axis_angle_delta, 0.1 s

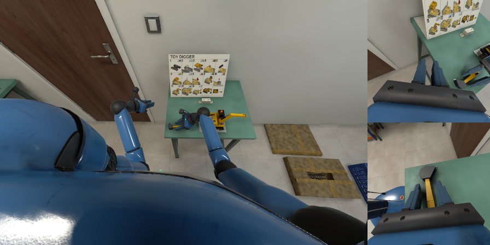R 459 168 22, -18 68 -71, 97 26 0, 38. L 514 356 138, 72 -26 -64, -34 -94 0, 18. Base. Camera 94 18 761, 48 13 -87, 27 -96 0

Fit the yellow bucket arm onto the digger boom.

right position: 0.0 0.0 0.0; gripper: 0.7
left position: 0.0 0.0 0.0
base: 0.0 0.0 0.0
